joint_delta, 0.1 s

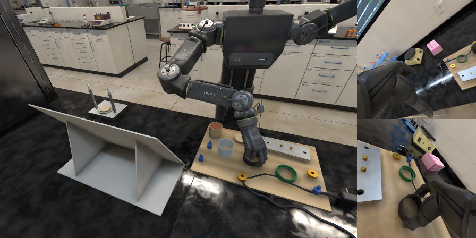R joints 65 32 -81 101 41 -63 51, 546 -40 929, 0 0 -100, 92 40 0, 57, tips 13 1 105, 20 70 105, 6 70 105, -8 34 55, -18 33 50. L joints -5 118 28 122 100 -65 46, 443 292 1238, 0 0 -100, -100 0 0, 81, tips 13 10 103, 18 -89 104, 3 -90 105, -11 -90 102, -24 -88 86. Torso joints 773. Base. Camera 993 -233 1424, -79 -11 -60, -11 99 -5

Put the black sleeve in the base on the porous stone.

R500500500500500500500483t501521500i499491500m499493499r500500498l501500499 B500500500
